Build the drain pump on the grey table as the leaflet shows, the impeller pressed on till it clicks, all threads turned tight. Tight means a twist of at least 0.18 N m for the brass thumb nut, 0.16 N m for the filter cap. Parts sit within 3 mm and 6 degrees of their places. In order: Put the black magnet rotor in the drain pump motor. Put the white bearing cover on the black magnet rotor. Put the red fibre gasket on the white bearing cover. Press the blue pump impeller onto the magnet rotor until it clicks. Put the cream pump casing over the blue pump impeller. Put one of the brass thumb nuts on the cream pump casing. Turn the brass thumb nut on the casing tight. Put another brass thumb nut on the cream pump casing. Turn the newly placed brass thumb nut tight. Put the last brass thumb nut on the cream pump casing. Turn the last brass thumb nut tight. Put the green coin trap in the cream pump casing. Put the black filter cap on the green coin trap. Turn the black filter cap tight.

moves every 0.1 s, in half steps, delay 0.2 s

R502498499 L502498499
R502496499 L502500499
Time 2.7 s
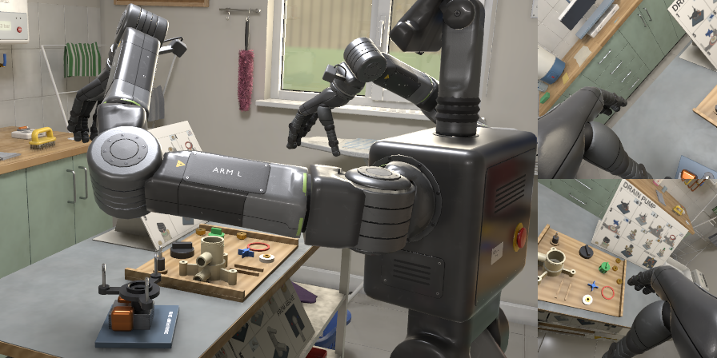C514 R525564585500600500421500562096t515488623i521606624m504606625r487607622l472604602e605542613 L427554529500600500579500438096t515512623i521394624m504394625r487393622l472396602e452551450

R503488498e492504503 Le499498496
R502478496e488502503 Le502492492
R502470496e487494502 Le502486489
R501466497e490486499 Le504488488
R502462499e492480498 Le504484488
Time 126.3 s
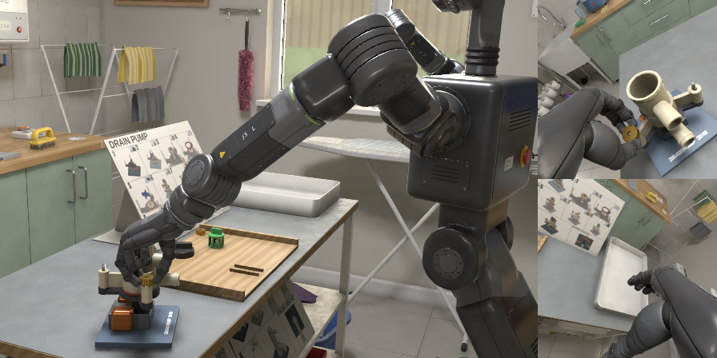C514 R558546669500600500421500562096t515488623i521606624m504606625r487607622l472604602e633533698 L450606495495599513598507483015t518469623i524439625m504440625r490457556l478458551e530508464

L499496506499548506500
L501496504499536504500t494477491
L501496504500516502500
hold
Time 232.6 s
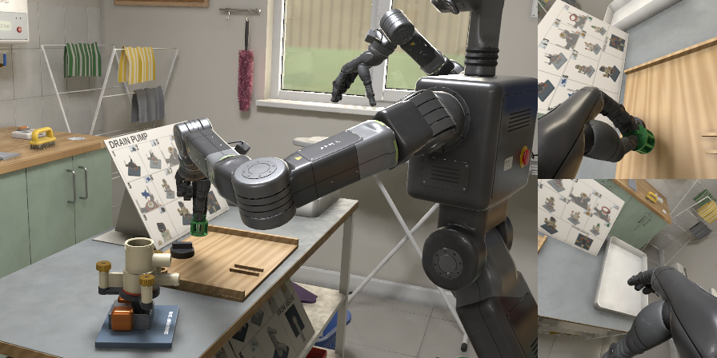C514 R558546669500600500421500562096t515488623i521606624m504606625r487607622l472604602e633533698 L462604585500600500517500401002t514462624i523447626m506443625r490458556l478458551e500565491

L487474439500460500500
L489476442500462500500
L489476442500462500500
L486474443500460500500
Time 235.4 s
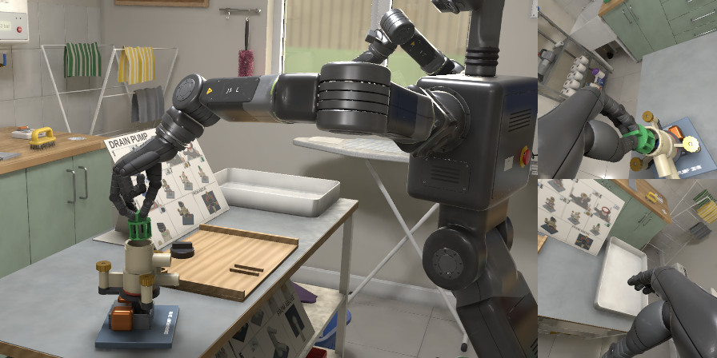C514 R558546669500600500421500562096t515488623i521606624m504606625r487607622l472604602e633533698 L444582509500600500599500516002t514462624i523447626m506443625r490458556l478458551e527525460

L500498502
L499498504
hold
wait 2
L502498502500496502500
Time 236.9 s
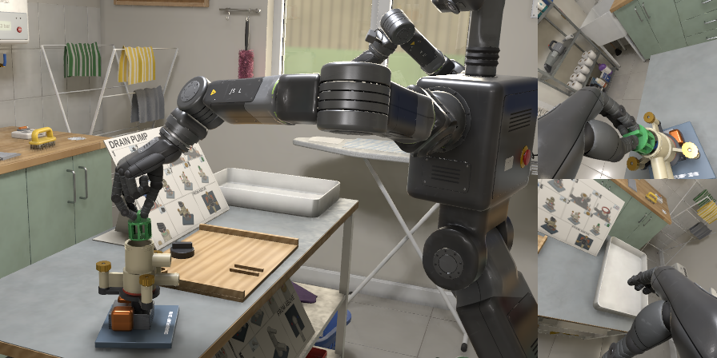C514 R558546669500600500421500562096t515488623i521606624m504606625r487607622l472604602e633533698 L444582510497600503597502526002t515462624i524447626m505443625r490457556l478458551e527525460

L502510502
L502510502
L502510502
L502510502
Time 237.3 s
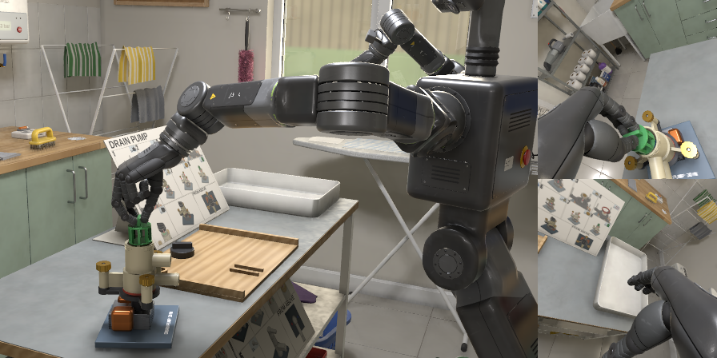C514 R558546669500600500421500562096t515488623i521606624m504606625r487607622l472604602e633533698 L444585510497600503597502526002t515462624i524447626m505444625r490457556l478458551e527525461

L502510502
L502510502
L502510502
L502510502
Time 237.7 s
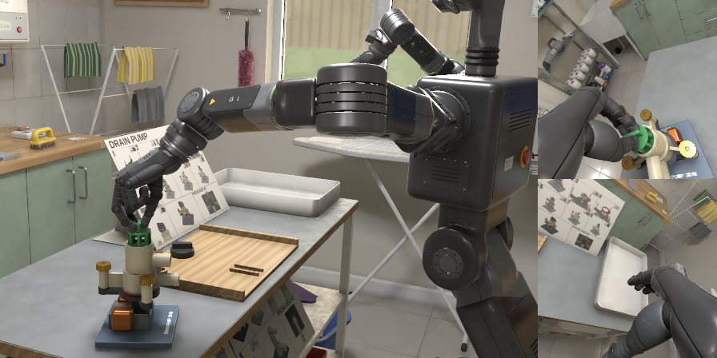C514 R558546669500600500421500562096t515488623i521606624m504606625r487607622l472604602e633533698 L444587510497600503597502526002t515462624i524447626m505444625r490457556l478458551e526525461

L502510500
L502510500
L502510502
L502510502
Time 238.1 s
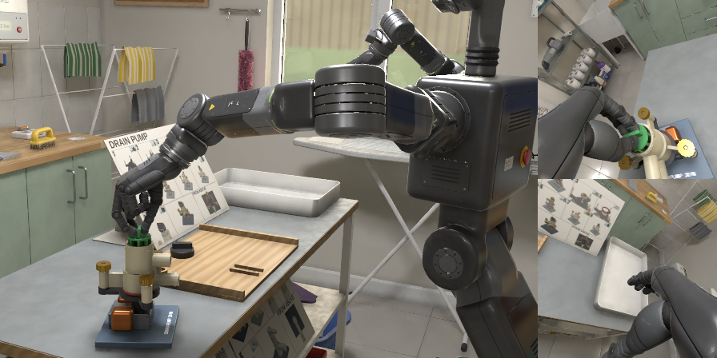C514 R558546669500600500421500562096t515488623i521606624m504606625r487607622l472604602e633533698 L444590510497600503597502526002t515462624i524447626m505444625r490457556l478458551e526526461

L502510502
L502508502t501489496i498507497m500503498
L502510502
L502510502
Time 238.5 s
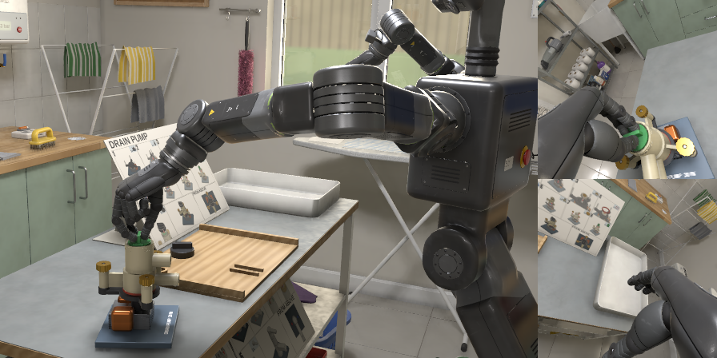C514 R558546669500600500421500562096t515488623i521606624m504606625r487607622l472604602e633533698 L444592510497600503597502526002t515462624i524447626m505443625r490457556l478458551e525526461

L502506502
L502502502
hold
hold
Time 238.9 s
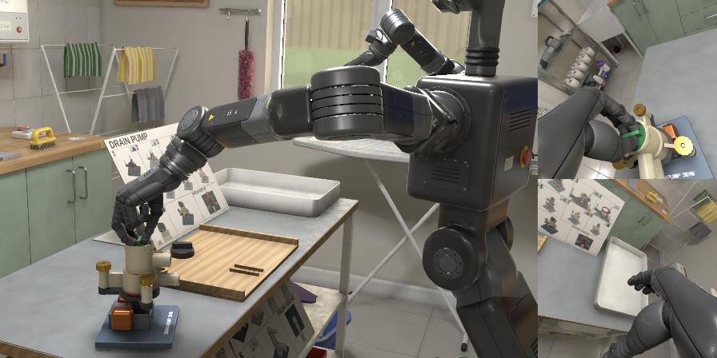C514 R558546669500600500421500562096t515488623i521606624m504606625r487607622l472604602e633533698 L444594510497600503597502526002t514462624i524448626m505443625r490457556l478458551e525527461

Lt502492498i499505498m500503499
Lt501497499i500502499m500501499
Lt500501500i500499500m500499500
Lt500501500m500498500
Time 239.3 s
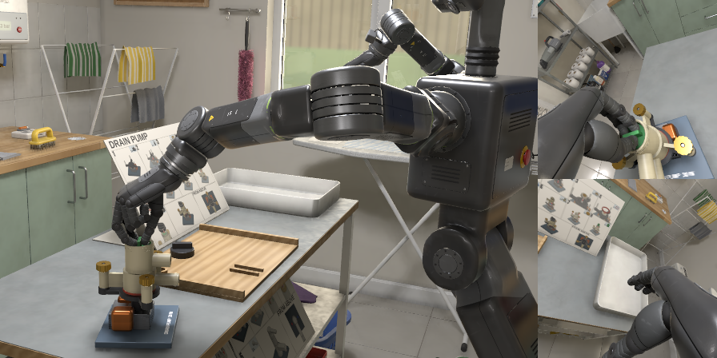C514 R558546669500600500421500562096t515488623i521606624m504606625r487607622l472604602e633533698 L444594510497600503597502526002t514463624i524447626m506443624r490457556l478458551e525527461

Lt500501500i500498500m500497500
Lt500502500i500497500
Lm500496501
hold
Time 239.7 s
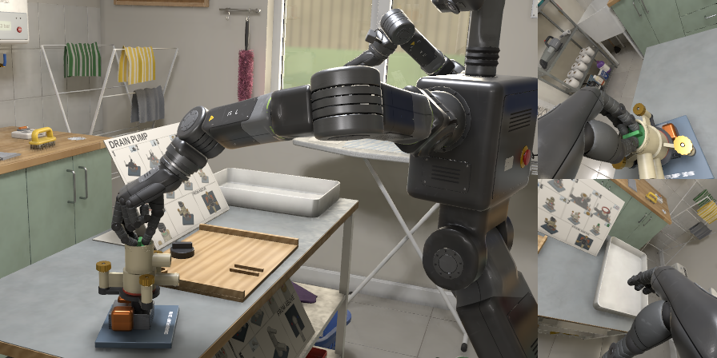C514 R558546669500600500421500562096t515488623i521606624m504606625r487607622l472604602e633533698 L444594510497600503597502526006t514465624i525445626m506442624r490457556l478458551e525527461

L500496500m500496501
Lm500495502
L500494500
L500490500
L500486500m499495502
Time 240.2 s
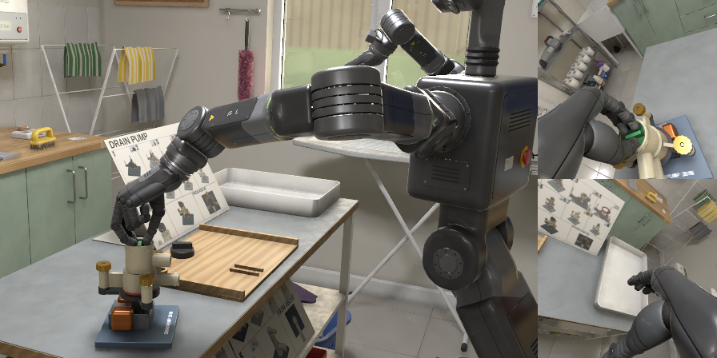C514 R558546669500600500421500562096t515488623i521606624m504606625r487607622l472604602e633533698 L444594510497600503597502526009t514466624i525443626m506441624r490457556l478458551e525527461

L500478500m499495501
L500474502i500499500m500499500r500500501l500500501
L502472502i499496500m501503500r500502503l500501504
L502476502t501500500i499497500m501505500r500503504l501503504
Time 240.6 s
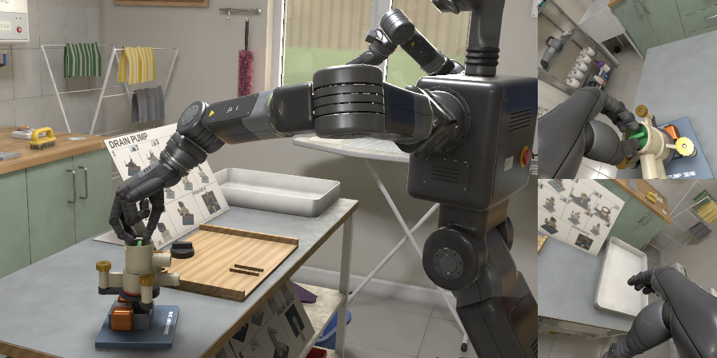C514 R558546669500600500421500562096t515488623i521606624m504606625r487607622l472604602e633533698 L444591509497600503597502526011t514466624i525443626m505436625r490457556l478458551e526526461

L502484502r500502506l500501504
Lr500501504l500500502
Ll501500502
Lr500500502l501500502
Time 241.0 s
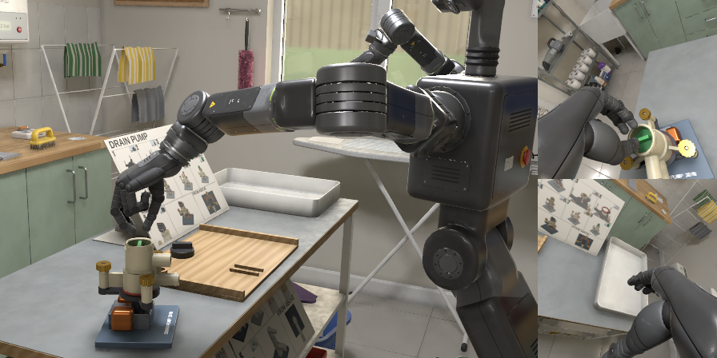C514 R558546669500600500421500562096t515488623i521606624m504606625r487607622l472604602e633533698 L444588510497600503597502526011t515466624i524440626m506441625r490460562l478460556e526525461

Lr500500502
L503498509t500505500i500495500m501495500r500500502l500500502
L503498519t500511500i500490500m501489500r500500502
L505502537t500516500i500485500m500484500
L504510555t500518500i500483500m500483500l500500501
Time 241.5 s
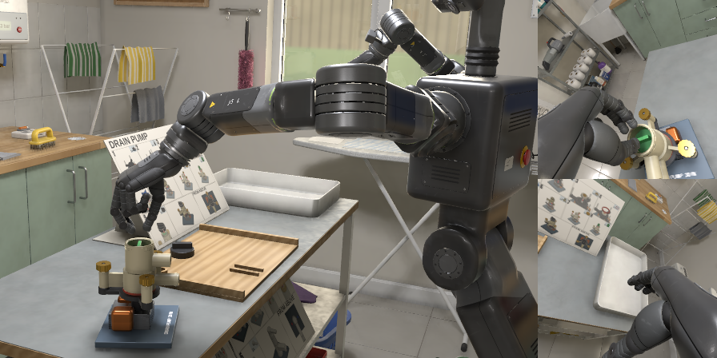C514 R558546669500600500421500562096t515488623i521606624m504606625r487607622l472604602e633533698 L444588511497600503597502526025t515473624i524433626m507433625r490460566l479460559e525526461

L505520574t500518500i500482500m500483500
L507524588m500488500
L509528600
L508530606498500500500
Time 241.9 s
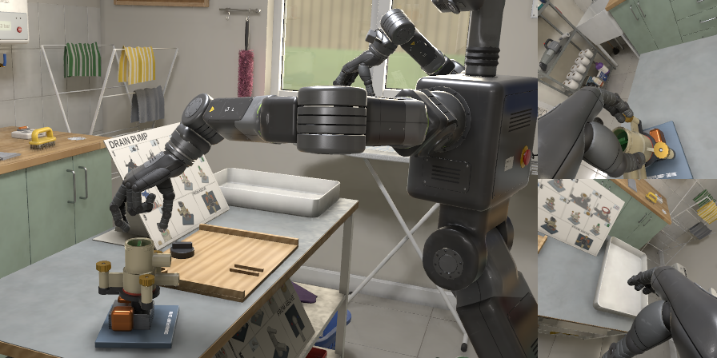C514 R558546669500600500421500562096t515488623i521606624m504606625r487607622l472604602e633533698 L445592524497600503597502526062t515491625i524414626m506415626r490460566l478460559e517536465

L508530610
L508530610498498498500
L510530609
L510530609e457566595
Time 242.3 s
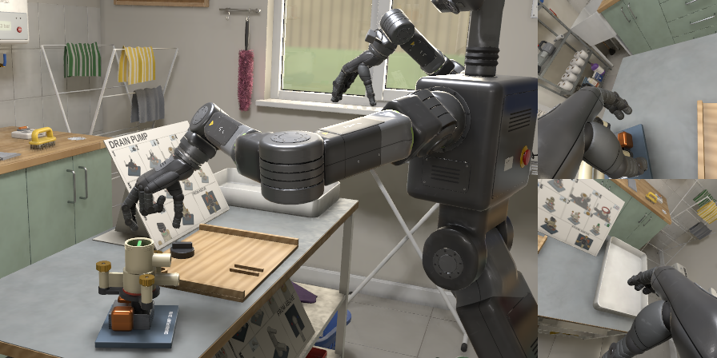C514 R558546669500600500421500562096t515488623i521606624m504606625r487607622l472604602e633533698 L446598546498600502597502526066t515493625i524413626m506413625r490460566l478460559e505557480

L510530609498500500500e463554598
L510530609
L510530607
L511530605498500500500
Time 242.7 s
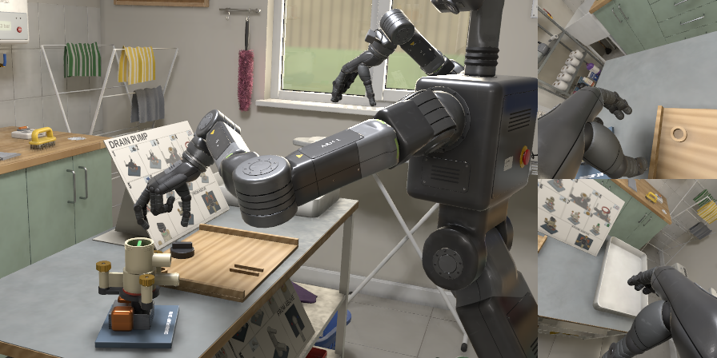C514 R558546669500600500421500562096t515488623i521606624m504606625r487607622l472604602e633533698 L448604568499600501596501527066t515494625i524413626m506413625r490460566l478460559e497569499

L509528600
L510526593500500500500
L508524582
L507520574500500500500
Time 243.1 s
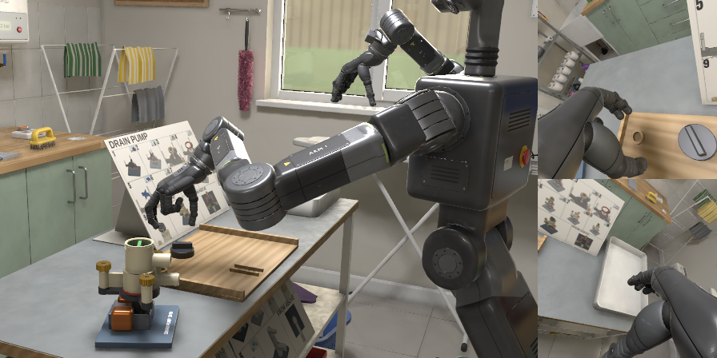C514 R558546670500600500421500562096t515488623i521606624m504606625r487607622l472604602e633533698 L449611588500600500596500527066t515494625i524413626m506413625r490460566l478460559e495576519

L508522558e502506557
L506528539e503506537
L503532521
L501532506
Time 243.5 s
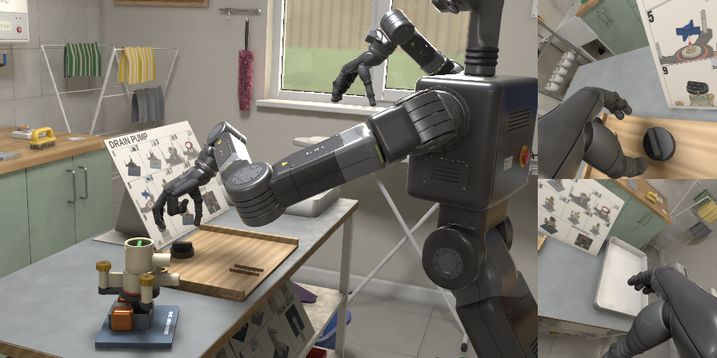C514 R558546670500600500421500562096t515488623i521606624m504606625r487607622l472604602e633533698 L450617601500600499596500527066t515494625i524413626m506413625r490460566l478460559e495578531

L500522500
L500510498
hold
L502498498
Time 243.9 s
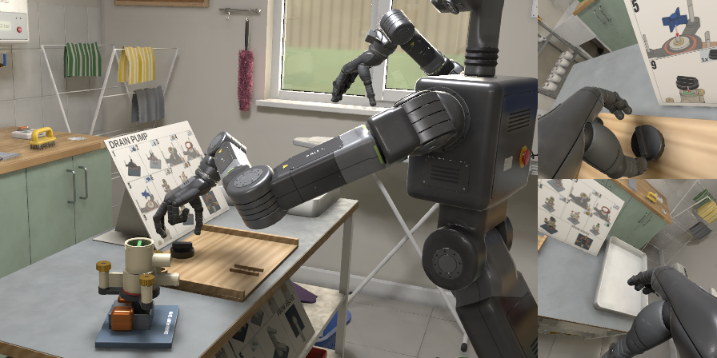C514 R558546669500600500421500562096t515488623i521606624m504606625r487607622l472604602e633533698 L450621602500600500596500527066t515494625i524413626m506413625r490460566l478460559e496580532

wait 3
L501498496
hold
L503498496
hold
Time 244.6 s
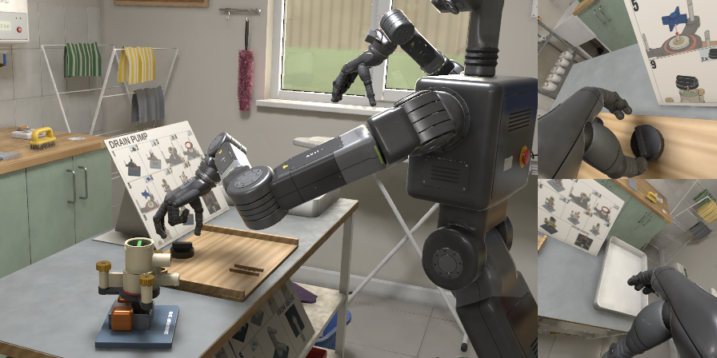C514 R558546670500600500421500562096t515488623i521606624m504606625r487607622l472604602e633533698 L450621602500600500596500527066t515494625i524413626m506413625r490460566l478460559e496580532

hold
hold
L502508500
L504520501
L506532501
